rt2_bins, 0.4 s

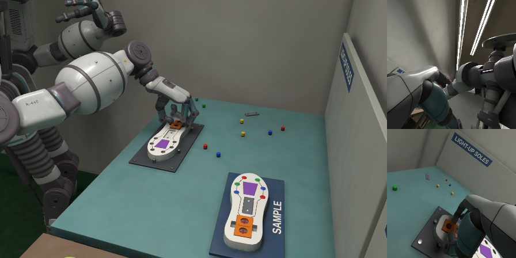R 512 -254 29, 6 -4 -100, 89 -44 7, 15, tips 24 33 133, 26 82 135, 9 55 78. L 163 39 345, -87 -49 0, -40 72 -57, 119, tips 21 13 152, 30 -130 154, 6 -130 154. Base. Camera 395 -1182 525, 16 86 -48, 99 -17 1

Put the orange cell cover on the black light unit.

0 128 129 128 128 128 128 255 128 128 128 128 128 128 128 128 128 128 128 128 128 128 128 0 128 128 128 128 128 128 128 128 128 128 128 128
